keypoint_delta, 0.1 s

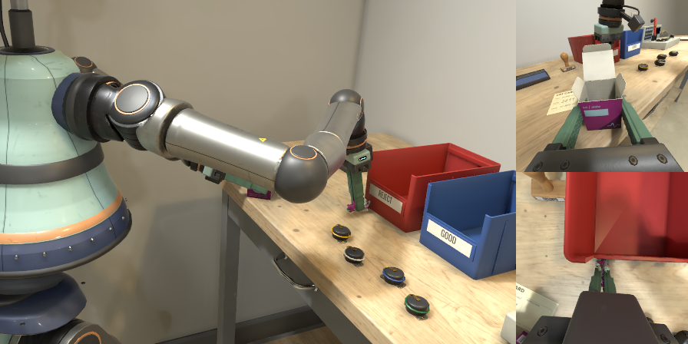R 244 464 1015, 24 96 11, 39 0 -92, 3. L 43 453 1076, 94 27 -20, -21 1 -98, 55. Camera 480, 2 37 93, 100 -6 0

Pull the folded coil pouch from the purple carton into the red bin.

R500499500498501504501501495 L500500500501500504499500496
